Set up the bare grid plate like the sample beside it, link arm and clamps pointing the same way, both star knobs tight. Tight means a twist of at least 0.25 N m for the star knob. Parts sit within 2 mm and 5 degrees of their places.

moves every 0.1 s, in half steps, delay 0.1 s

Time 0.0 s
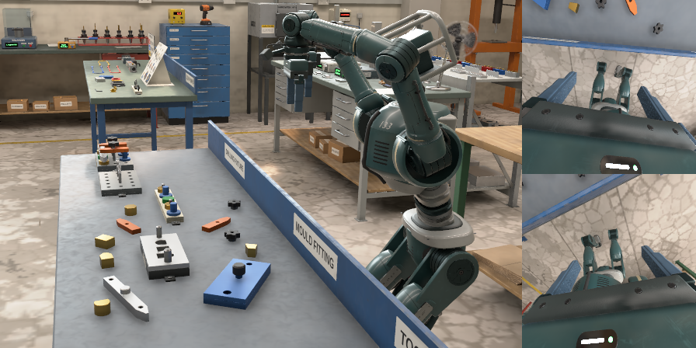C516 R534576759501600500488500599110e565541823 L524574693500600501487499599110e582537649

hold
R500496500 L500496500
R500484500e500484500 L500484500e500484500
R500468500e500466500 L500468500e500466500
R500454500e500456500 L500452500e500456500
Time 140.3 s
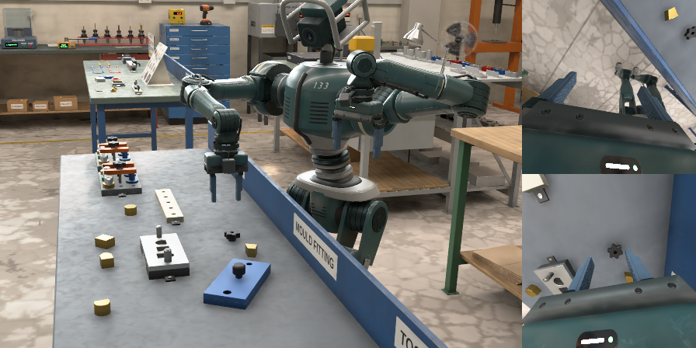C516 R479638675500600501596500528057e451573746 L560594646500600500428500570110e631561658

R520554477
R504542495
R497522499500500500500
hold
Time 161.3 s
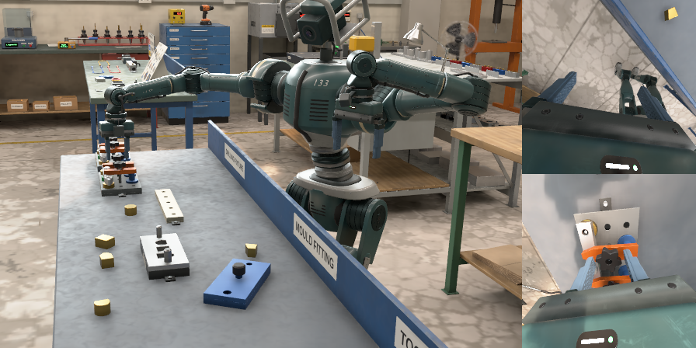C516 R379642803500600500587500548051e442578843 L560594646499600500428499570110e631559658

R500500500501388502500
R500500500501388502500e500494500 Le498500501
R500500500501390502500
R500498500500414500500
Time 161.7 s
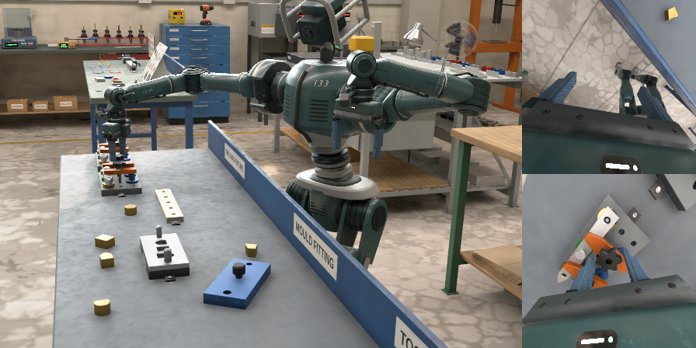C516 R379642803500600500525500597051e442578843 L560594646500600500428499570110e631559658

R501500502500456500500
hold
hold
hold
R499500498500500500477
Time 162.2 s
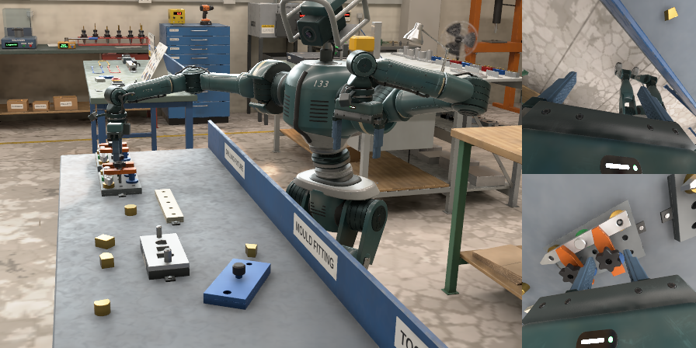C516 R379642804500600500496500600051e442578843 L560594646499600500428499570110e631559658

hold
R500500500
hold
hold
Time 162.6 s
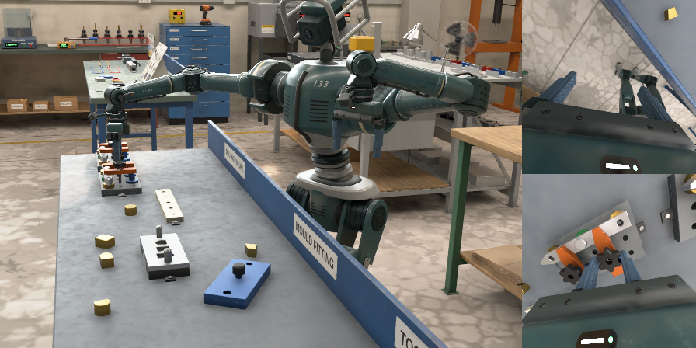C516 R379642803500600500496500600038e442578843 L560594646499600500428499570110e631559658

hold
R500500500500524500500
R500500500499566498500
R500500500499598498500
R500500500499610498500
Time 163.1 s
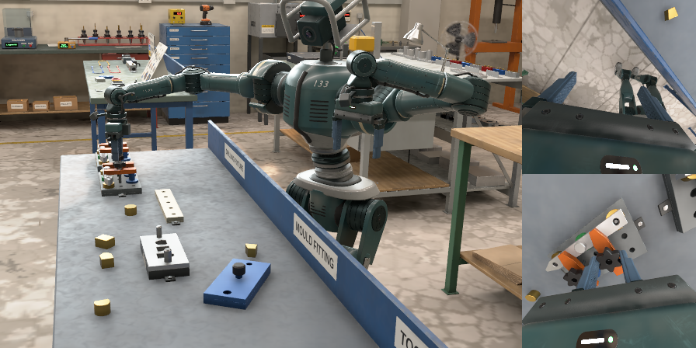C516 R379642804500600500518500598038e442578843 L560594646499600500428499570110e631559658

R502500499499612498500
R502500499498610497500
R502500499496610498500
R502500499496612498500
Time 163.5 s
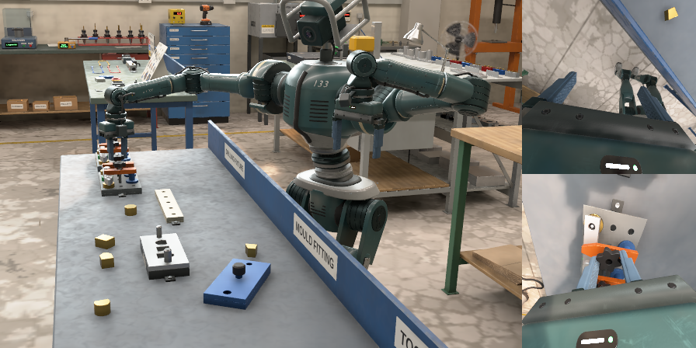C516 R379642804499600501583500556038e442578843 L560594646499600500428499570110e631559658

R502500499496612498500
R502500499496612498500
R500500500496612498500e499494503
R500500500494610499500
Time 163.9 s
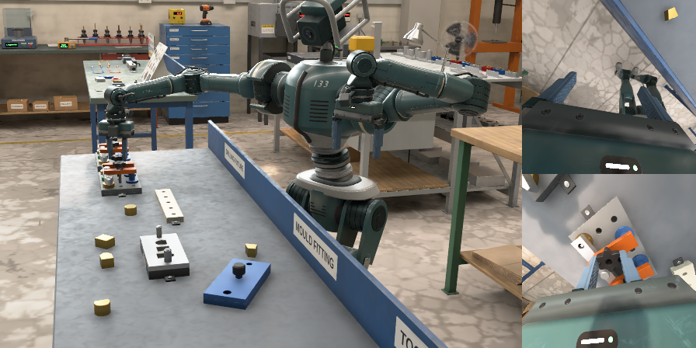C516 R379642804500600502598501479038e441579843 L560594646499600500428499570110e631559658

R500500500494610499500
R500500500497610499500
R500500500497610499500
R500500500497610499500
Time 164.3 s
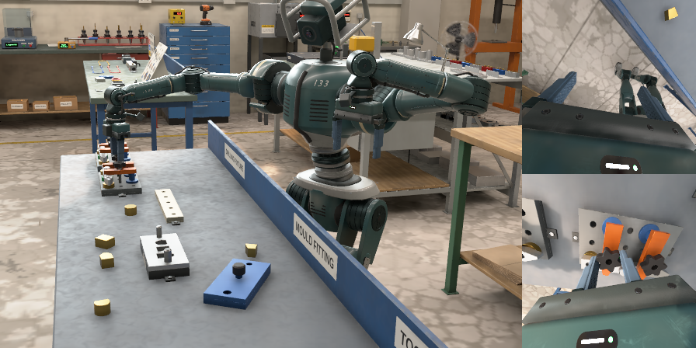C516 R379642804500600501553501415038e441578843 L560594646499600500428499570110e631559658

R500500500496612501500
R500500500496612501500
R500500500496612501500
R500500500496612501500
